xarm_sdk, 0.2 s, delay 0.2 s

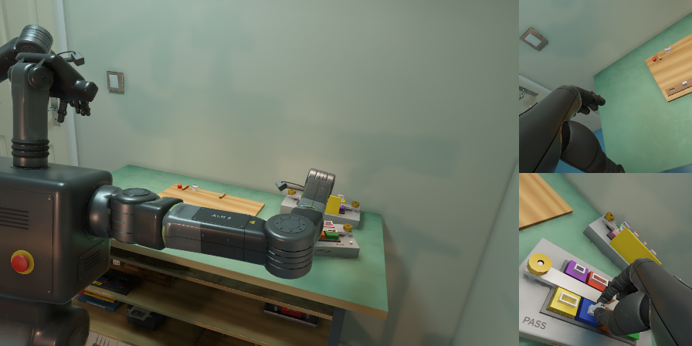R 435 -598 91, 10 -2 -99, 99 2 10, 0, tips 15 38 124, 18 55 126, 6 45 63, -10 43 56, -22 42 51. L 385 124 361, 0 0 -100, -100 0 0, 96, tips 15 12 123, 21 -106 124, 4 -106 125, -13 -107 122, -28 -104 102. Base. Camera -558 -544 598, 93 10 -34, 14 -99 9
right.set_servo_cartesian([435.1, -598.1, 90.9, 174.4, 1.2, 90.9])
right.set_gripper_position(0)
right.move_thumb(15.5, 38.2, 124.1)
right.move_index(17.6, 55.1, 125.9)
right.move_middle(6.2, 44.7, 62.7)
right.move_ring(-10.0, 43.4, 55.6)
right.move_little(-22.0, 41.9, 50.8)
left.set_servo_cartesian([385.2, 124.0, 361.2, 179.8, 0.2, -90.1])
left.set_gripper_position(850)
left.move_thumb(15.1, 12.0, 123.1)
left.move_index(21.1, -105.7, 124.2)
left.move_middle(4.0, -106.2, 125.3)
left.move_ring(-12.5, -106.9, 121.5)
left.move_little(-28.1, -104.4, 102.2)
base.move(0.0, 0.0, 0.0)

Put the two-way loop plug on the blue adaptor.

right.set_servo_cartesian([434.4, -600.5, 81.4, 175.2, -0.6, 90.9])
right.set_gripper_position(5)
right.move_thumb(20.0, 58.7, 116.6)
right.move_index(20.2, 33.1, 116.4)
right.move_middle(6.2, 44.2, 63.2)
right.move_ring(-10.1, 43.6, 55.5)
right.move_little(-21.6, 41.9, 50.7)
left.set_servo_cartesian([385.3, 123.8, 361.0, 179.7, 0.2, -90.1])
base.move(0.1, 0.1, 0.0)
